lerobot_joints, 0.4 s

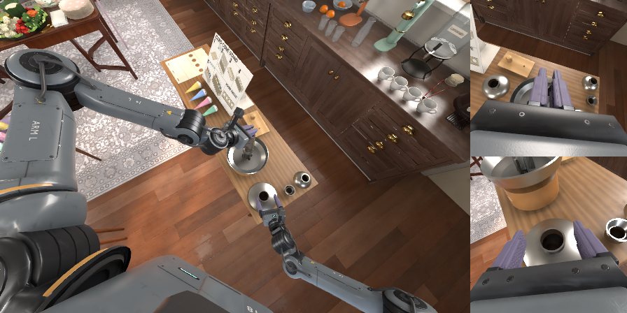R joints 34 41 -115 100 47 -24 -134, 359 -79 880, 71 50 -50, 58 -82 0, 80. L joints 96 47 -122 124 -13 -45 -69, 533 100 1147, 74 -35 -57, -43 -90 0, 11. Torso joints 590. Head 25 69. Camera 211 23 1697, 33 15 -93, 42 -91 0
{"right_j1.pos": 33.9, "right_j2.pos": 41.3, "right_j3.pos": -115.5, "right_j4.pos": 100.5, "right_j5.pos": 46.9, "right_j6.pos": -23.6, "right_j7.pos": -133.8, "right_grip.pos": 85, "left_j1.pos": 96.0, "left_j2.pos": 47.0, "left_j3.pos": -122.1, "left_j4.pos": 123.9, "left_j5.pos": -13.1, "left_j6.pos": -45.2, "left_j7.pos": -68.9, "left_grip.pos": 12, "t1.pos": 589.7, "pan.pos": 24.9, "tilt.pos": 68.7}

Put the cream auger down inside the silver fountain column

{"right_j1.pos": 33.9, "right_j2.pos": 41.3, "right_j3.pos": -115.5, "right_j4.pos": 100.5, "right_j5.pos": 46.9, "right_j6.pos": -23.6, "right_j7.pos": -133.8, "right_grip.pos": 85, "left_j1.pos": 95.9, "left_j2.pos": 47.0, "left_j3.pos": -122.2, "left_j4.pos": 123.7, "left_j5.pos": -12.9, "left_j6.pos": -45.0, "left_j7.pos": -69.1, "left_grip.pos": 32, "t1.pos": 589.7, "pan.pos": 24.9, "tilt.pos": 68.7}
